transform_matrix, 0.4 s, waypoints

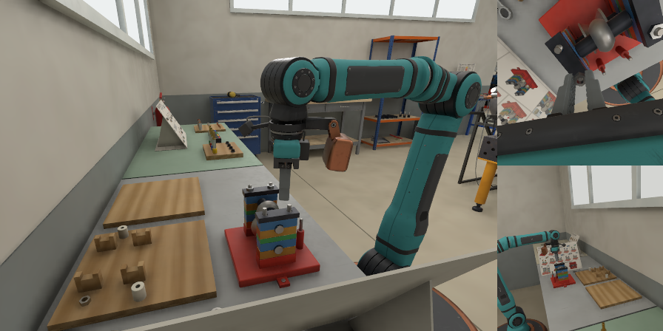R 472 91 1043, 0 0 -100, -36 -93 0, 16. Base. Camera 667 551 1282, -23 -91 -34, -97 25 -1
matrix: 0.932 -0.363 0.005 0.472 -0.363 -0.932 0.000 0.091 0.004 -0.001 -1.000 1.043; gripper: 0.016
base: 0.000 0.000 0.000

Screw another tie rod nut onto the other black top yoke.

matrix: 0.958 -0.286 0.003 0.462 -0.286 -0.958 -0.001 0.098 0.003 0.001 -1.000 1.031; gripper: 0.000
base: 0.000 0.000 -0.001
